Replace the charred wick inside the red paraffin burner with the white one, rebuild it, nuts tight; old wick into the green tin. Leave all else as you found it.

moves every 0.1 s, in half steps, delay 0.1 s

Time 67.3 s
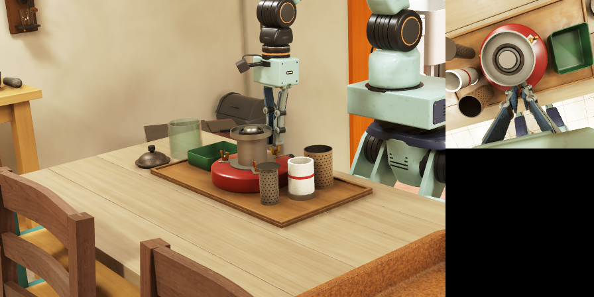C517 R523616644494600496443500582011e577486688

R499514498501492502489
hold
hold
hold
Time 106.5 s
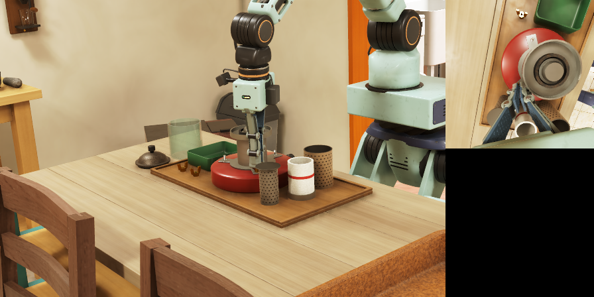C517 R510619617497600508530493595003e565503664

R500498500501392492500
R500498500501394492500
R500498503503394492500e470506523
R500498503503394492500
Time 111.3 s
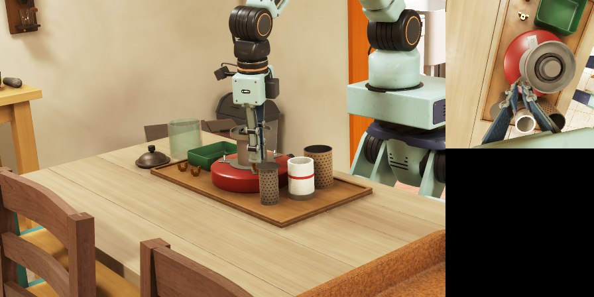C517 R511615616499599511546491588011e564503664

R500500500499616511500
R500502500499616511500
R500500500499616511500
R500500500500616513500
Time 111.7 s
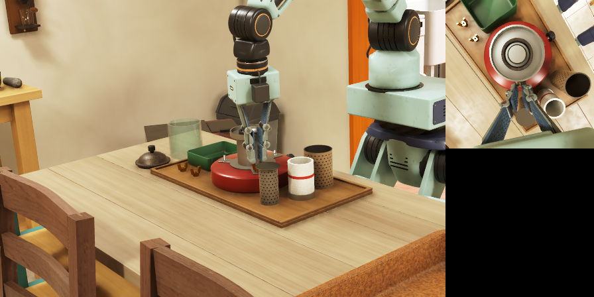C517 R511615616499599510598499521011e569504660

R500500503500616513500
R498502504499610511500
R498502507499590508500
R500502506500566506500e525510474
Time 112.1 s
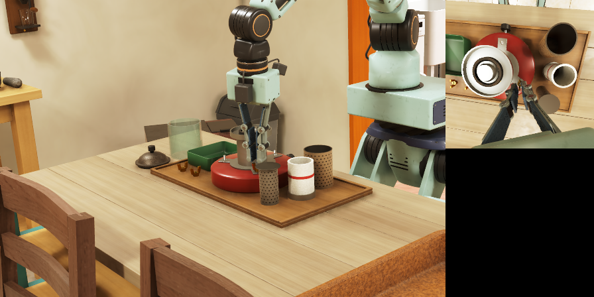C517 R510615617499599510581507441011e574505655

R501508502501536504500
R502516499e512514480
R498518501502496499500e505514485
R498514501502492499489e504510489
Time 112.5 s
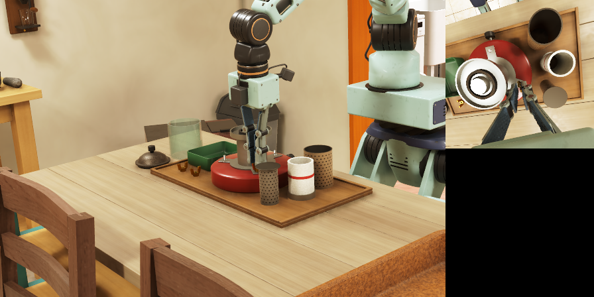C517 R510618617499599511565509425011e578507650

R500506500500494500500e503504495
hold
R498500501
hold
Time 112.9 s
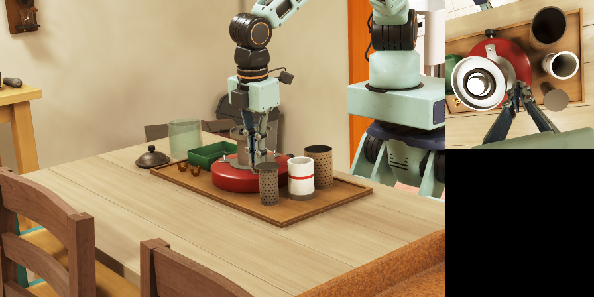C517 R510619617499599511568509427004e578509649

hold
hold
hold
R498500501502472499500
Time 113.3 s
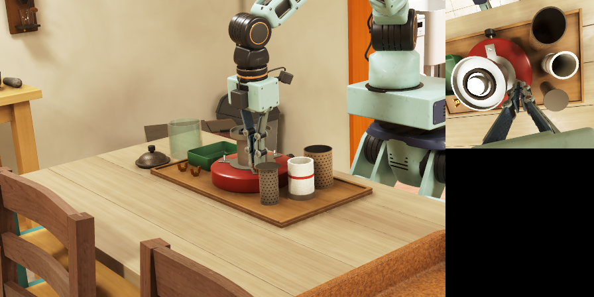C517 R510619617500599511568508427003e578508649

R498500501499440496500
R500500503499414493500
R500500503498398491500
R500500503498388491500
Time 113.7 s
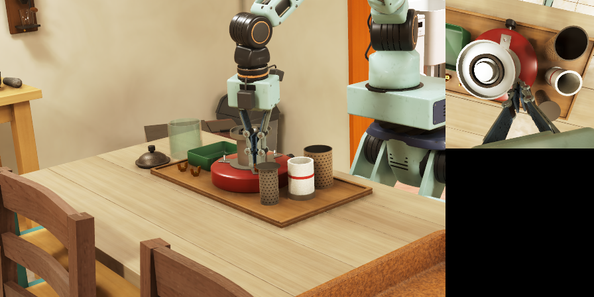C517 R511619617499600509594504467003e576506652

R497500503498388491500
R497500503498388491500
R497498503501388492500
R497498503501388492500
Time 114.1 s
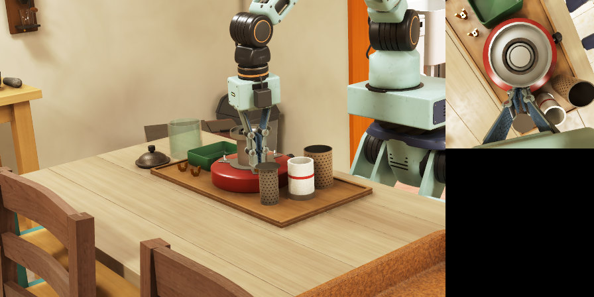C517 R511619617499600508587497548003e571504658

R497498503501388492500
R497498503501390492500
R497498503501388492500
R496498501501388492500
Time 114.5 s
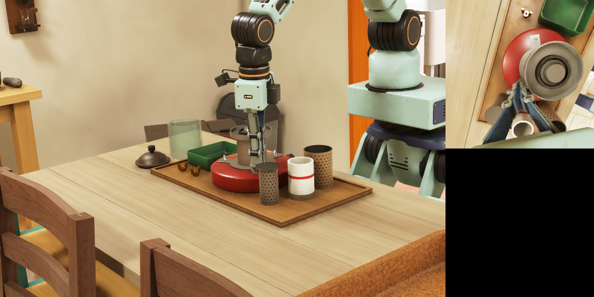C517 R511619617498600507522493597003e567503663

R496498501501390492500
R496498501503388492500
R497498500502388493500
R497498500502388493500
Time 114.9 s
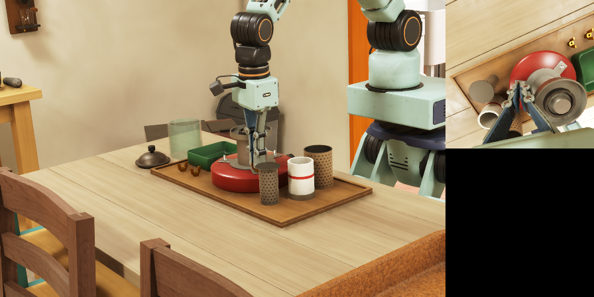C517 R511619617498600507443494582003e562502668

R497498500502388493500
R497498500502388493500
R497498500502390493500
R497498500502390493500
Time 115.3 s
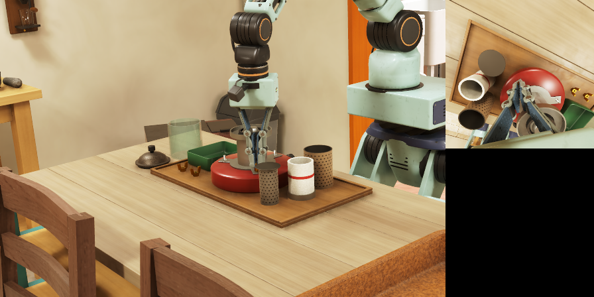C517 R511619617499600506401498512003e557503673

R497498500502388493500e470510526
R497498500500388494500
R498498501499388493500
R498496501501390492500
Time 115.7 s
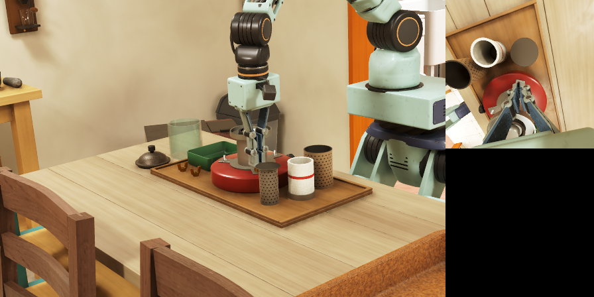C517 R510619617498600507425503434003e551505677

R498496501501390492500
R500496500502390490500
R500496500505390490500
R500496500505388490500
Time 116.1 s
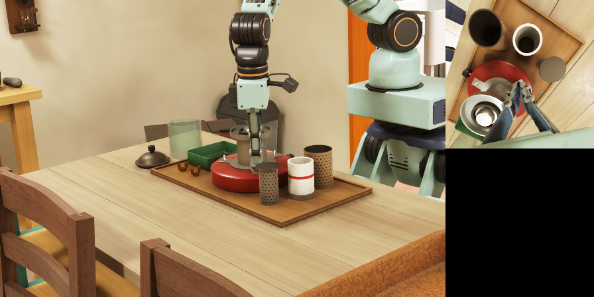C517 R510619617499600507499507400003e546508682

R500496500505392490500
R498496501506414492500
R498498501505438493510
R498498501503466497505
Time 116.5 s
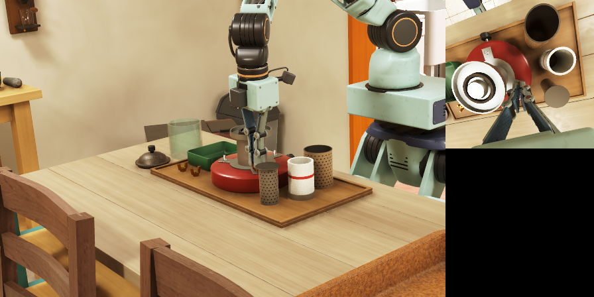C517 R510619617499599510565508424003e541512684

hold
hold
R502498499502500499500
R503488497
